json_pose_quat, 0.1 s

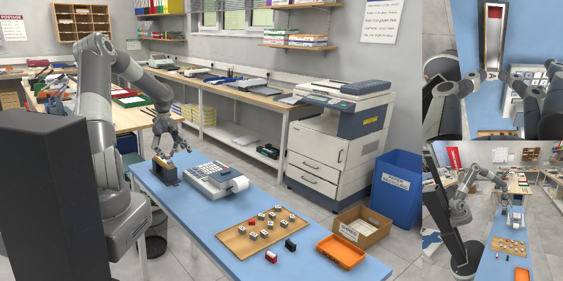R 644 125 137, 3 -2 -100, 82 -57 4, 20, tips 0 -23 176, 30 101 173, 0 20 178, -30 102 173. Base. Camera -474 -505 694, 87 32 -36, 35 -94 0
{"arm": {"position": [0.644, 0.125, 0.137], "rotation": [0.017, 0.886, 0.463, 0.008], "gripper": 0.020, "thumb": [0.000, -0.023, 0.176], "index": [0.030, 0.101, 0.173], "middle": [0.000, 0.020, 0.178], "ring": [-0.030, 0.102, 0.173]}, "base": [0.000, 0.000, 0.000]}

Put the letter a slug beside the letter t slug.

{"arm": {"position": [0.644, 0.124, 0.129], "gripper": 0.005, "thumb": [0.000, -0.019, 0.174], "index": [0.030, 0.102, 0.173], "middle": [0.000, 0.013, 0.176]}}
